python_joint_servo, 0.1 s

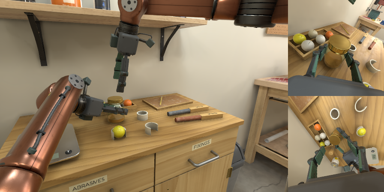R joints 102 23 -74 51 -93 78 149, 728 91 178, 32 11 -94, -94 17 -30, 90. L joints 41 29 -15 86 79 -59 140, 766 92 49, 43 -81 -40, -88 -47 0, 67. Torso joints 362. Camera 149 270 303, 86 -42 -29, -44 -90 0
right.servo_j([1.785, 0.403, -1.295, 0.897, -1.620, 1.356, 2.602])
right.gripper.move(0.090)
left.servo_j([0.720, 0.507, -0.263, 1.510, 1.371, -1.025, 2.443])
left.gripper.move(0.067)
torso.move(0.362)

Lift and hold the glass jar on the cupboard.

right.servo_j([1.786, 0.405, -1.295, 0.899, -1.621, 1.357, 2.604])
left.servo_j([0.724, 0.514, -0.264, 1.531, 1.357, -1.028, 2.459])
left.gripper.move(0.058)
